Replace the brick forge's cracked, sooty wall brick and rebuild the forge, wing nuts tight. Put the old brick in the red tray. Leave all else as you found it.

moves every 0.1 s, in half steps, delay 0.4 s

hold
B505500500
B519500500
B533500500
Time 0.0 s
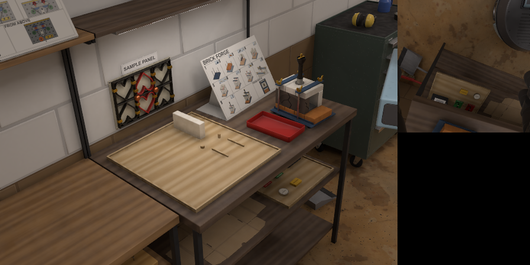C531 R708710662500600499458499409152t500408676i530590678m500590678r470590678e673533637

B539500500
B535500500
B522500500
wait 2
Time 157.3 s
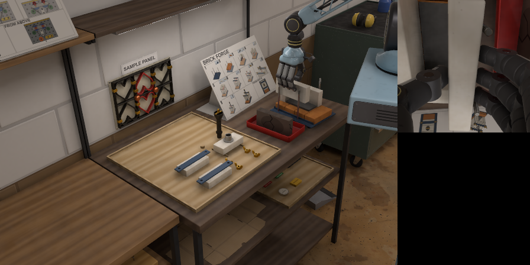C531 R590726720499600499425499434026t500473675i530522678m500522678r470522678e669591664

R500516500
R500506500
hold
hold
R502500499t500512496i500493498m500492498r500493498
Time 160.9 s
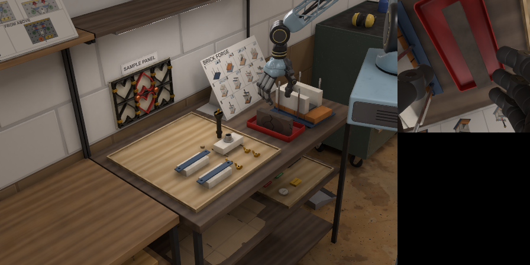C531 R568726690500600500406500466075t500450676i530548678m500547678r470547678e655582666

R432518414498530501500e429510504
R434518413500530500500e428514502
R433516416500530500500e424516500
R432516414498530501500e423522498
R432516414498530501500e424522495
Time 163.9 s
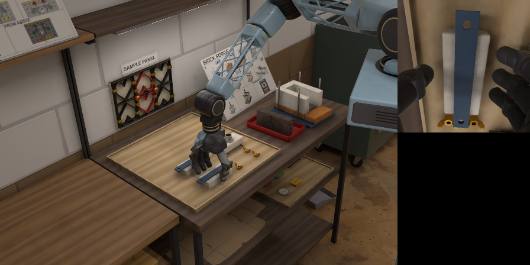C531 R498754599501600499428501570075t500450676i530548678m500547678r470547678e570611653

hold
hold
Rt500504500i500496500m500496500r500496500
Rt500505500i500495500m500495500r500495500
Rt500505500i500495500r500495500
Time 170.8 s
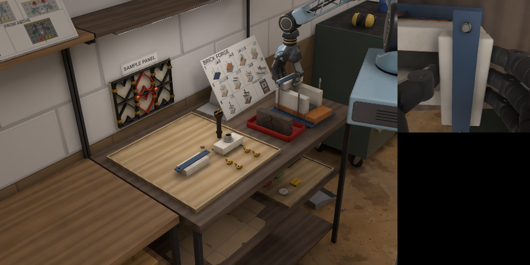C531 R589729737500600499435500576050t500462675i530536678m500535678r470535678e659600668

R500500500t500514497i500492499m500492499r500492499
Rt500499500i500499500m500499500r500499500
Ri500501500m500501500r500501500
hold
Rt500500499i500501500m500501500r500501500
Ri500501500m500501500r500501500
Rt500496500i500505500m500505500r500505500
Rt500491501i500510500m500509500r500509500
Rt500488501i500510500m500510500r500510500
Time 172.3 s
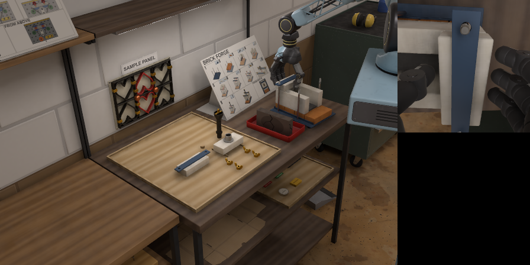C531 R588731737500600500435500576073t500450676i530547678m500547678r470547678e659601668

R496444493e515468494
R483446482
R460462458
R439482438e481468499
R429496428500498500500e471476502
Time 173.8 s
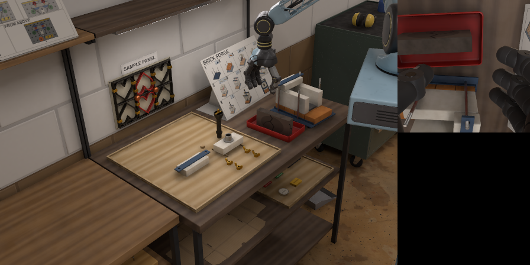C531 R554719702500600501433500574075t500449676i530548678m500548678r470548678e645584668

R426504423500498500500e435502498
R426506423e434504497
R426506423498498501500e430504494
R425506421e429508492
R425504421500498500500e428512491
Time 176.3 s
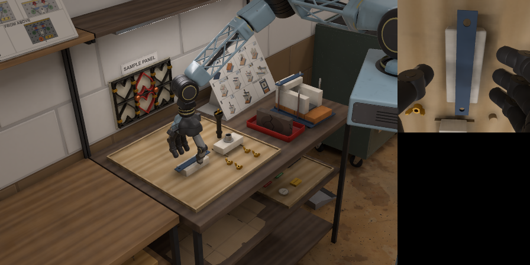C531 R476747620501600500428501570075t500449676i530548678m500548678r470548678e564608649

R501538502e499532498
R501542502
R502538499
R500528500
R500514500
hold
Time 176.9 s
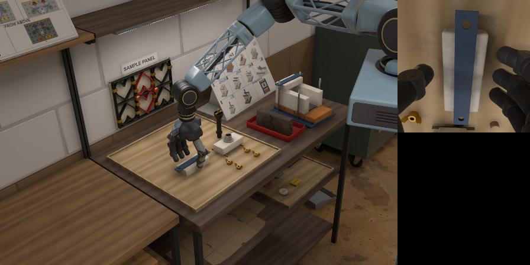C531 R476753620501600500428501570075t500449676i530548678m500548678r470548678e563612649

hold
hold
Rt500502500i500498500m500498500r500498500
Rt500505500i500495500m500495500r500495500
hold
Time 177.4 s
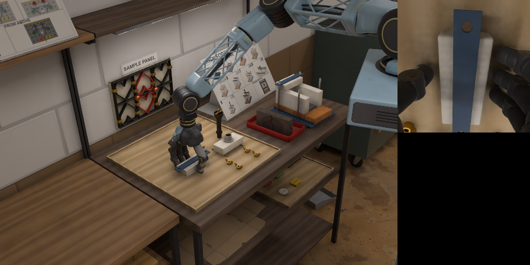C531 R476758620501600500428501570075t500449676i530548678m500548678r470548678e562616648

Rt500505500i500495500m500495500r500495500
Rt500505500i500495500m500495500r500495500
Rt500505500i500495500m500495500r500495500
Rt500505500i500495500m500495500r500495500
Rt500505500i500495500m500495500r500495500
Rt500505500i500495500m500495500r500495500
Rt500505500i500495500m500494500r500495500
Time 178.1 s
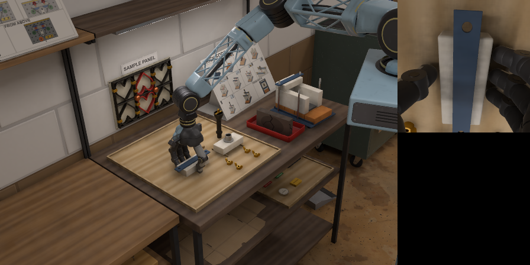C531 R476758620501600500428501570064t500455676i530542678m500542678r470542678e562616648

Rt500501500i500499500m500499500r500499500
Rt500510498i500495499m500495499r500495499
Rt500521494i500490497m500490497r500490497
Rt500528491i500486496m500485496r500485496
R499496498
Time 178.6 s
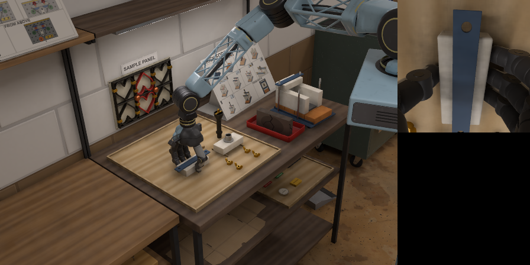C531 R476758620501600500428501570051t500461676i530536678m500536678r470536678e562616648

R499484498t500527492i500485497m500484497r500485497
R501468502
R513450511e523462517
R531438522e538454527
R554444538
R574456552500502500500e571452540
R582464559e581458541
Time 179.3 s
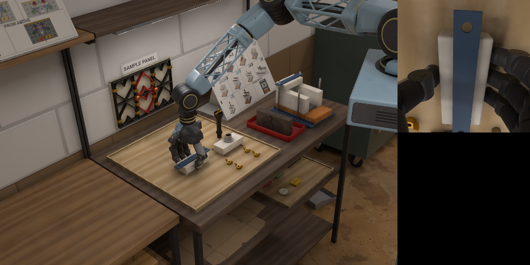C531 R477754620501600500428500570050t500462675i530535678m500535678r470536678e562614648

R585468560e581464537
R583468561499502498500e580458530
R582470559e580464528
R582468559e580462523
R585468560499502498500e583460520
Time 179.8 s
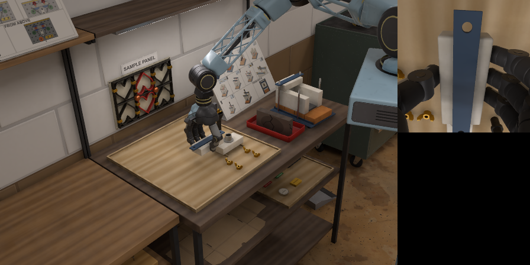C531 R494741633500600500429499570050t500462675i530535678m500535678r470535678e579601658

R585470560e583466517
R582468559500502500500e583466512
R582470559e583464508
R582468559501502497500e581466504
R582468559e580472503
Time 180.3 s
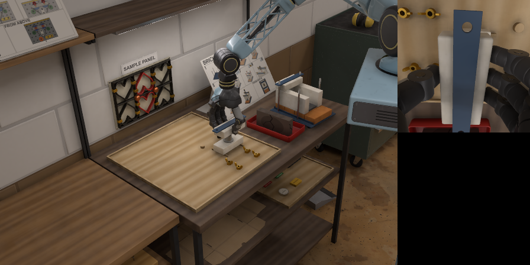C531 R519733651500600500430500571050t500462675i530535678m500535678r470536678e606588666

R582470559499502498500
R584470558500502500500
R584470558500502500500e578472492
R582468559e577478490
R583468561499502498500e578478488
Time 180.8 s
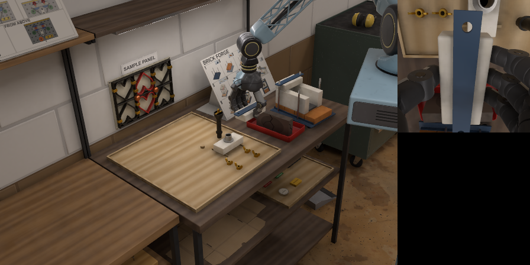C531 R539725666500600500431500572050t500462675i530535678m500535678r470536678e625581667

R583468561e574478485
R582470559502502499500e569480484
R584470558e568482482
R584468558500502500500e567484480
R582470559e564488479
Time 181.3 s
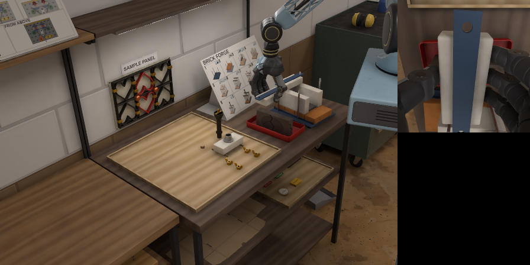C531 R562717682500600499432500573050t500462675i530535678m500535678r470536678e647574665

R583472561502502499500e560492480
R585478560e554496481
R585488560499502498500e548504484
R580508556499504498500e541518491
R573530551e533532497
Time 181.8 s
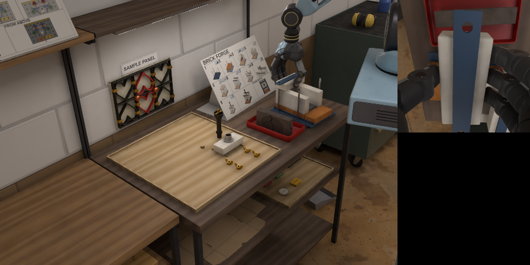C531 R586709700500600500433500574050t500462675i530535678m500535678r470536678e669569659

R549552537e517542506
R527566519e502548512
R508556507
R500538500
R497516499
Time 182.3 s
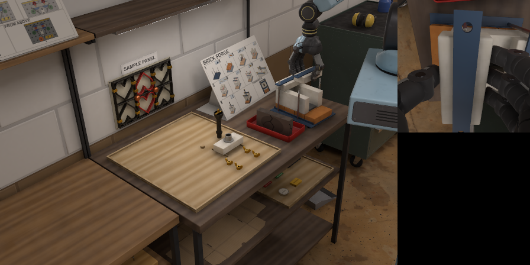C531 R606712714500600499435501576050t500462675i530535678m500535678r470536678e679574657

R499504498
hold
hold
R502504499
R503512501
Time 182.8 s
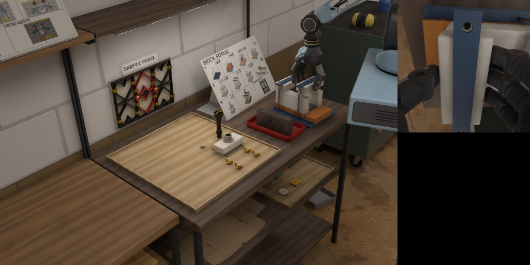C531 R607724715500600499435501576050t500462675i530535678m500535678r470536678e679583659

R503516501
R500514500
R499512498e504510500
R499512498
R501512497
R499510498
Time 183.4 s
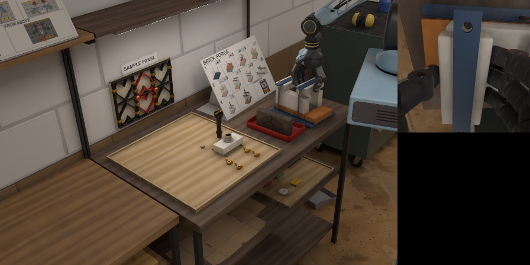C531 R608726715500600499435501576050t500462675i530535678m500535678r470536678e678584660

R499504498
hold
R500500500
hold
R500502500t500520495i500489498m500488497r500488498
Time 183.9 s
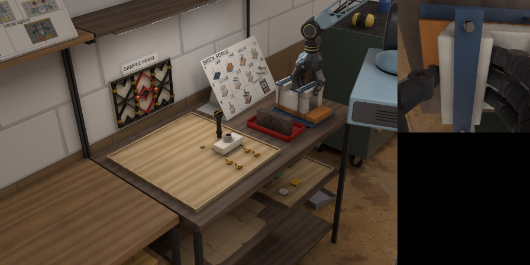C531 R608730715500600499435501576050t500462675i530535678m500535678r470535678e678587660

Rt500507498i500496499m500496499r500496499
Rt500499500i500501500m500501500r500501500
hold
Ri500501500m500501500r500501500
Rt500499500i500501500m500501500r500501500
Rt500498500i500503500m500503500r500503500
Rt500493500i500508500m500509500r500508500
Rt500488500i500510500m500511500r500510500
Rt500491500i500512500r500509500
Rt500495500i500510500r500505500
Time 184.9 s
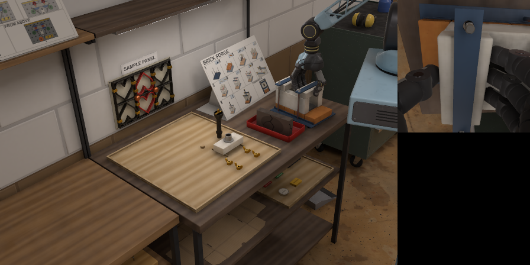C531 R608731715500600500435500576055t500459676i530537678m500537678r470537678e678587661

Ri500507500
R500496500
R500482500
R499464498i500498500
R498450497i500497500e512468489
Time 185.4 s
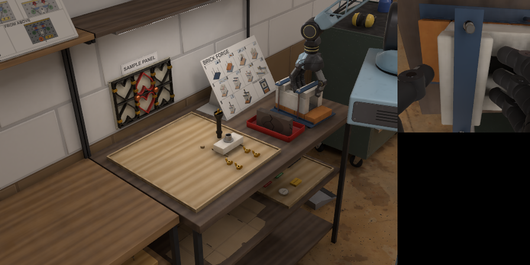C531 R608731715500600500435501576075t500450676i530550678m500548678r470548678e678587661

R492444493500496500500i500496500e512470489
R475458484500486500500
R455478470500478500500
R439498461500470500500
R430510455500466500500e467508514
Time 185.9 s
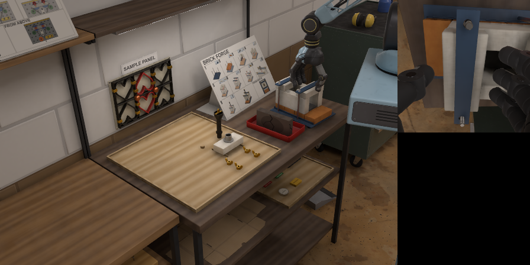C531 R607722715500600500434500575075t500450676i530550678m500548678r470548678e679582659

R429516453498464501500e463514516
R428518454500464500500e457514518
R428518454500464500500e451516519
R426518450500464500500e454516517
R429518453500464500500e452518516
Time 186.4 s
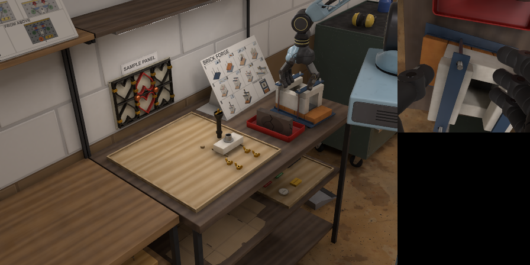C531 R593720705500600500417500556075t500450676i530548678m500548678r470548678e674578660

R429520453500464500500e449518515
R427518452500462500500e446518515
R427516452500464500500e443518514
R428518454500464500500e441522513
R428518454500464500500e440524511
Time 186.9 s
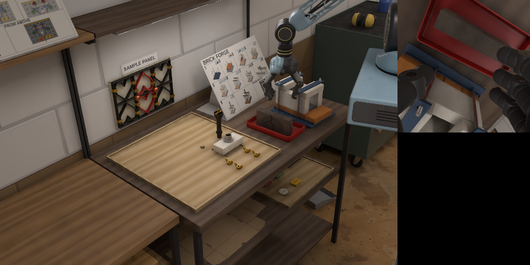C531 R574725693500600500403500525075t500450676i530548678m500548678r470548678e661582665

R428518454500464500500
R427518452500464500500
R427518452498464501500e441524506
R429518453499464503500e445526504
R429518453501464502500e436524502
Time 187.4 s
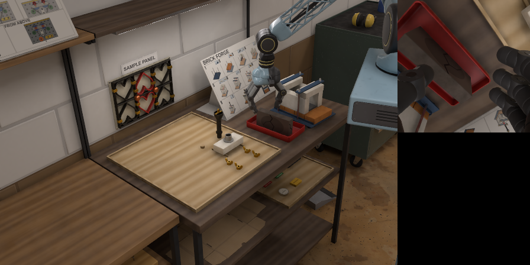C531 R554730680501600500401501490075t500450676i530548678m500548678r470548678e645588668

R427518452500464500500e433522499
R427518452500464500500e429524497
R429518453500464500500e433524495
R436518456501466502500e439524494
R442518464501472502500e445522492
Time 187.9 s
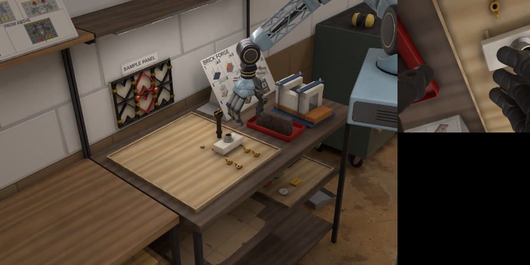C531 R534735667500600500410500456075t500450676i530548678m500548678r470548678e627594670

R458520475500480500500e462522494
R477520483500488500500
R489512493501494502500
hold
hold
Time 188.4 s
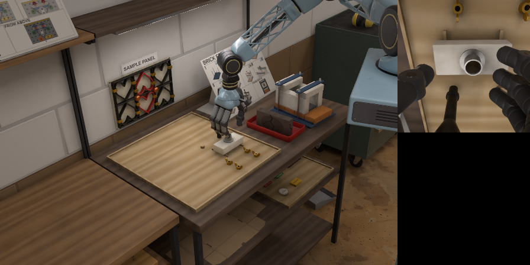C531 R517740655500600500427500431075t500450676i530548678m500548678r470548678e610600668

hold
Ri500501500r500501500
Rt500493502i500510501m500506501r500511501
Rt500481504i500532500m500520503r500532501
Rt500466502i500552494m500528502r500552494
Rt500466500i500557485m500535499r500557484
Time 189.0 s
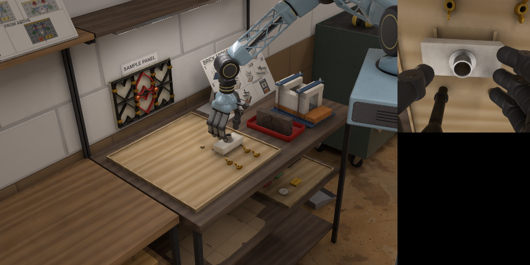C531 R514742654500600500430500428075t500450676i530548678m500548678r470548678e606603667

Rt500472497i500542483m500525497r500542482
Rt500486497i500524486m500515497
Rt500493497i500514490r500512491
Ri500508493r500509493
R500502500t500500499m500499500
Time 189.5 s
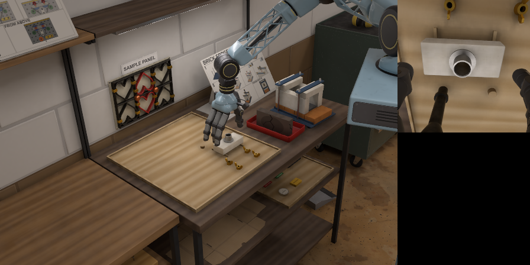C531 R514742654500600500430500428141t500417679i530604671m500581681r470604671e606603667

R500516500t500504500m500495500
R500530500t500505500
R499544498e490534499
R499552498t500506502i500499502m500491503r500498501e492542498
R500546500t500500499i500501500m500500499r500499500
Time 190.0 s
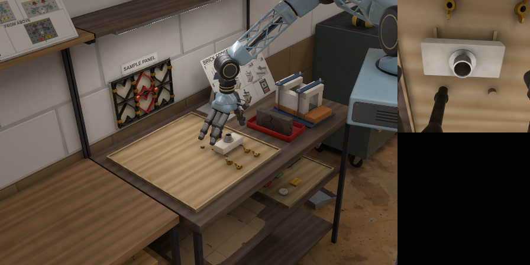C531 R514743654500600500430500428152t500409676i530623658m500589678r470625657e606603667

R500534500t500504502i500499501m500492502r500499501
R500518500t500510503i500494505m500484503r500495504
Rt500499500i500500499m500503499r500501499
Ri500503497
Ri500507494
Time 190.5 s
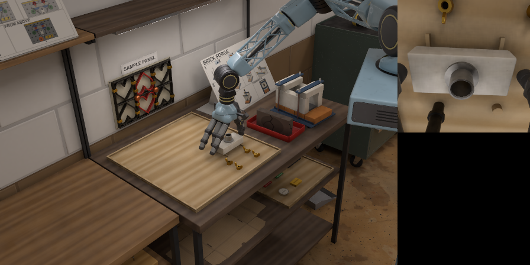C531 R514755654500600500430500428144t500415677i530625657m500581679r470623658e603611667

Rt500499498m500503498
Rt500504499m500497499
Rt500507499
Ri500502498m500496500
Rm500495500
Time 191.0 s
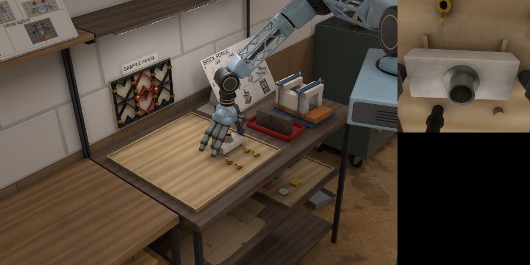C531 R514756654500600500430500428146t500414677i530620661m500583679r470624657e603613667

Rm500495500
Rt500502500m500495500
R500500500t500503500m500495500
Rt500503500m500495500
Rt500498500m500495500
Rm500499500
Rt500511502i500501499m500484502r500498502
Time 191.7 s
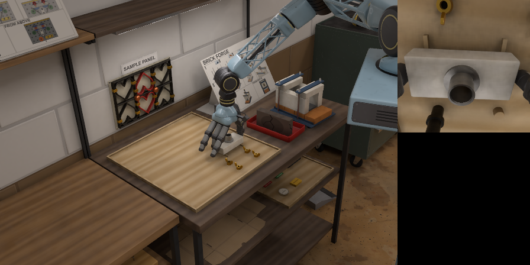C531 R514756654500600500430500428129t500422676i530622660m500574678r470624657e603613667

Rt500523503i500498502m500467501r500496504
Rt500533502i500494505m500453497r500493506
R500498500i500492507r500492506
R500484500t500532501i500491507m500452496r500492506
R503466501i500493505r500492506e510476506
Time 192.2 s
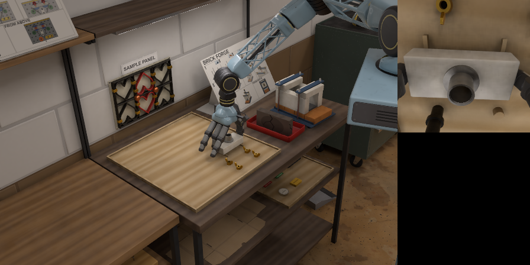C531 R514756654500600500430500428124t500422676i530621660m500569678r470624657e603613667

R508444507i500495504r500492505e520464507
R519428517m500452496r500492505e532452507
R540428534r500492505e549446509
R562440552499502498500r500492505e568452510
R574452561r500492505e578462508
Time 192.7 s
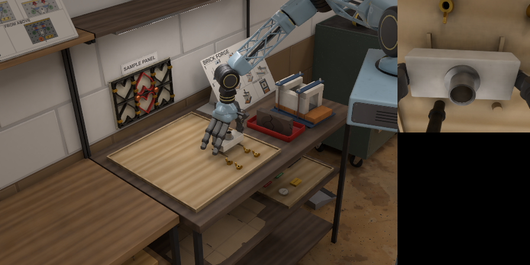C531 R515751654500600500430500428121t500425676i530611668m500569678r470613666e604610667

R577460566500504500500r500491504e584462505
R581468569500504500500e580472503
R581470569r500495502e578472499
R581470569500502500500e574474497
R580470567e575476494
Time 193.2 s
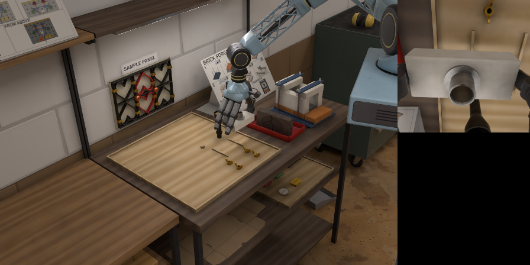C531 R529735666500600500430500429121t500425676i530606671m500569678r470601673e619597669

R580468567499504498500e569480493
R581468569e570482490
R579470570e565482488
R580470567502502499500e564484487
R580470567502504499500
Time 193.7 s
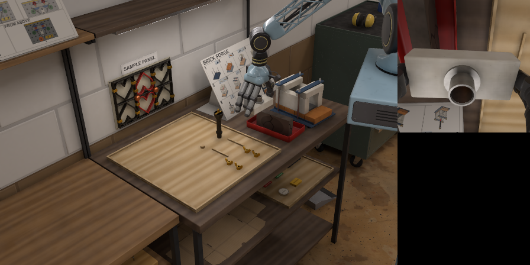C531 R551727685500600500428500430121t500425676i530606671m500569678r470595676e641590669

R580470567
R580470567500502500500e554492485
R581470569500502500500e554498485
R582472566500504500500e545496486
R577478566e539500487
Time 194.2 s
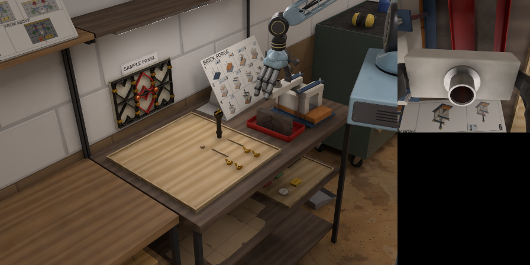C531 R575718706500600500426500433121t500425676i530606671m500569678r470595676e662584665

R567498556e528514493
R554518545502502499500e518526499
R529530527
R510530510
R502518499
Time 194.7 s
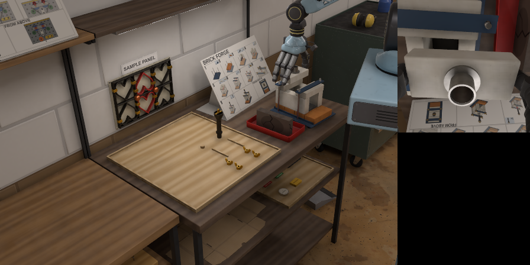C531 R594713723499600500425499434121t500425676i530606671m500569678r470595676e673585662

R499504498
hold
hold
R499508498
R499518498
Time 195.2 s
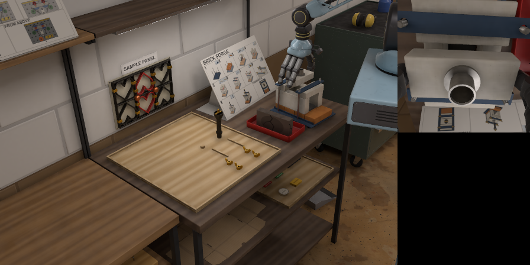C531 R600720728500600500424500435121t500425676i530606671m500569678r470595676e675590662

R498522501
R498520501
R499524498e498520504
R501528497e498524504
R500526500e496522505
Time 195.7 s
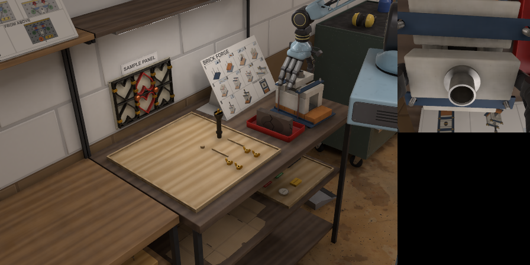C531 R600722728500600500424500435121t500425676i530606671m500569678r470595676e674591662

R500518500
R500508500
hold
hold
Rt500523502i500501499m500463499
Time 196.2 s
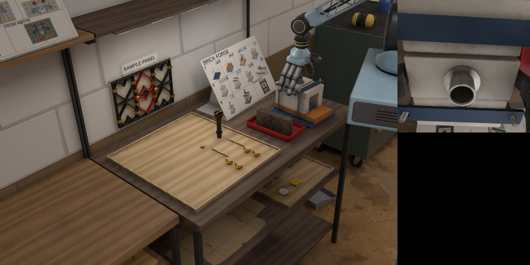C531 R599729728500600500424500434121t500425676i530606671m500569678r470595676e673597664

R501500497t500508501m500487501
Rt500499500i500501500m500501500
R500500500
Ri500503498
Rt500500501m500500501
Rt500498501i500500501m500502501
